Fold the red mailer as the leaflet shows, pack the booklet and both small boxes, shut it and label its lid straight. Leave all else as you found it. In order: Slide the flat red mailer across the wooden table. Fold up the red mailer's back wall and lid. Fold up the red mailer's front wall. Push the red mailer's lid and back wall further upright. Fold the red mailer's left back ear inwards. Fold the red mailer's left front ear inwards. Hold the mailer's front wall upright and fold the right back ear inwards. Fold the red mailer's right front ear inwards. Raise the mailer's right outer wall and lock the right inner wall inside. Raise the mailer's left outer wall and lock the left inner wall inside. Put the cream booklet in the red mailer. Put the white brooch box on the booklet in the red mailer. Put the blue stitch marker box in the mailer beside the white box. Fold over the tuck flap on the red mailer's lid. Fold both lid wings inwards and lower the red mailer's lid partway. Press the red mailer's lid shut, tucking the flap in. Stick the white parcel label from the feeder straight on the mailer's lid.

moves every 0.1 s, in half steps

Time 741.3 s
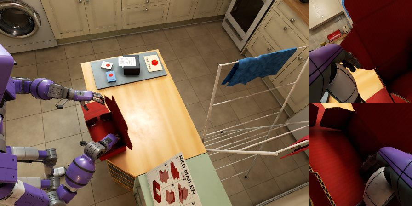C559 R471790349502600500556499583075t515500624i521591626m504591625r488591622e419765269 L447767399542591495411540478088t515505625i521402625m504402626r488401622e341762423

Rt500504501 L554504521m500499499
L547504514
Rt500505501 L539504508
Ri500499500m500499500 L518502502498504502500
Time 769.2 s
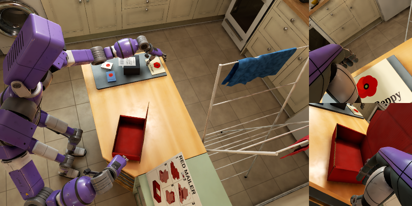C559 R484764315498600509553494585030t515524624i521570625m504570625r488571622e411749271 L536781501503600497407502464096t515520618i521387619m504385621r487385617e443739468

L498522496
L499540492500498500500
L497540492
L495526493
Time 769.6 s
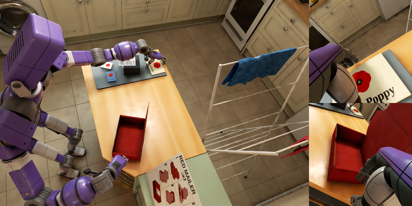C559 R484764315498600509553494585030t515524624i521570625m504570625r488571622e411749271 L536787499503600497407502463096t515520618i521386619m504385621r487385617e442741466

L494514497
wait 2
L500500500t500499501i500501501m500503502r500503502
Lt500493504i500506504m500509504r500509504
Lt500490505i500510505m500512504r500512504
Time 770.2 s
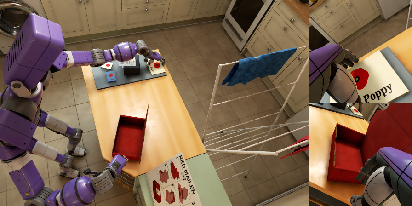C559 R484764315498600509553494585030t515524624i521570625m504570625r488571622e411749271 L535789499503600497407502463096t515519619i521388620m504388622r487388619e441742466

Lt500492504i500505503m500501500r500505503
Lt500498500i500500499m500499499r500500501
Lt500495501i500499499m500500499r500499500
Lt500489502i500505501m500506502r500502500
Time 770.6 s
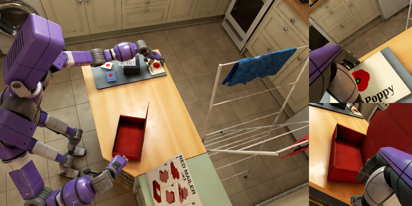C559 R484764315498600509553494585030t515524624i521570625m504570625r488571622e411749271 L535788499503600497407502463096t515513622i521393623m504390623r487393621e441742466

Lr500502500
Lr500503501
Lt500493502
Lm500503501r500503501
L500502496
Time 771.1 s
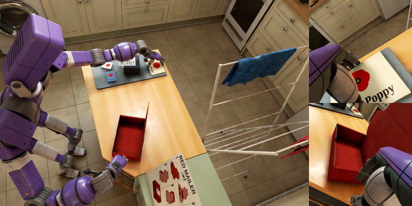C559 R484764315498600509553494585030t515524624i521570625m504570625r488571622e411749271 L535788499504600498407502463096t515510623i521394623m504393624r487394622e441742466

L505502472500502502500
L511502449
L518502437500502500500t500488504i500509504m501507501
L520504436500504500500
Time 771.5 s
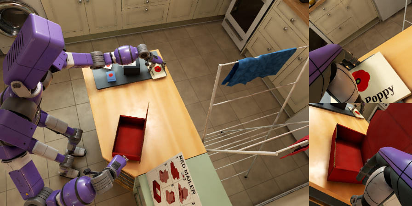C559 R484764315498600509553494585030t515524624i521570625m504570625r488571622e411749271 L538788489503600498406502465096t515511623i521395624m504394625r487395622e442744464

L520504438
L522504434500504502500
L522504436504504502500t500486503i500507502
L522506434508504505500
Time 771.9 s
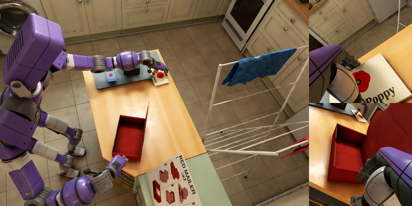C559 R484764315498600508553494585030t515524624i521570625m504570625r488571622e411749271 L543788476503600500406503467096t515511623i521396625m504396625r487396622e444746458

L520506440510502505500
L519506447510502505500i500505501
L511502471m500504500
Lt501488503
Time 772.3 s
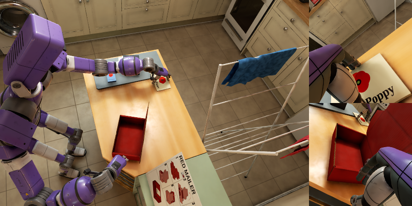C559 R484764314498600509553494585030t515524624i521570625m504570625r488571622e411749271 L546788467501600506405502468096t515510624i520399626m504397625r487397622e448747452

Lt501491503i501502501r500499500
L500506502t500494502
Lt500495501
Lt500498500i500498499m500500501r500498499
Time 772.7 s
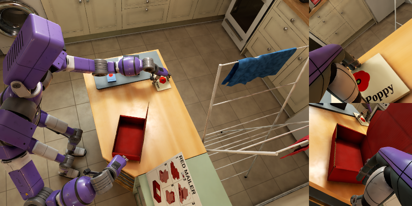C559 R484764314498600509553494585030t515524624i521570625m504570625r488571622e411749271 L546788467501600506405503468095t516509624i521399626m504397625r487396622e448747452

L500506502500500502500t499504498i500494497m500495499r500495498
Lt499508497i500491496m500492498r500494497
Lt500508497i501491496m500492498r500495498
Li501490495
